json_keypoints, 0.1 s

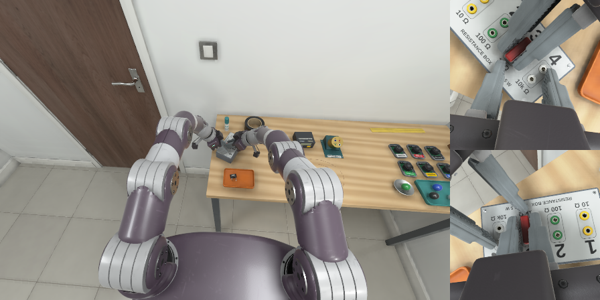R 633 26 74, 29 64 -71, 91 -42 0, 14. L 614 55 68, 15 -49 -86, -97 -26 -2, 46. Camera 15 5 851, 60 4 -80, 7 -100 0
{"right": {"points": [597.6, -50.6, 159.0, 617.5, 32.9, 73.5, 648.0, 18.9, 73.6]}, "left": {"points": [596.2, 113.4, 171.2, 582.5, 46.7, 67.1, 645.8, 63.7, 68.5]}}

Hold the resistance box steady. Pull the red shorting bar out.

{"right": {"points": [599.2, -50.4, 157.5, 625.4, 30.3, 72.0, 643.6, 22.0, 72.0]}, "left": {"points": [593.4, 112.4, 157.0, 578.9, 46.3, 52.5, 642.7, 63.3, 53.7]}}
